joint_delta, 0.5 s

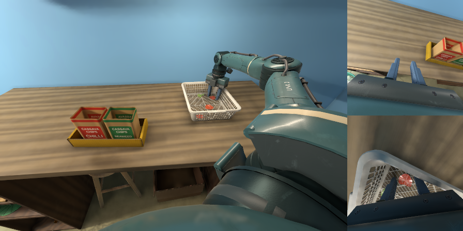R joints 100 72 -112 49 101 -82 62, 426 -658 15, 0 0 -100, -100 -6 0, 45. L joints 112 57 -106 98 -78 44 0, 582 208 177, 56 -46 -69, -63 -77 0, 30. Torso joints 313. Base. Head -41 40. Camera 93 -56 411, 57 -51 -64, -66 -75 0

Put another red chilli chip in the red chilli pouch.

R498500500499501501499494 B500500500 E501500
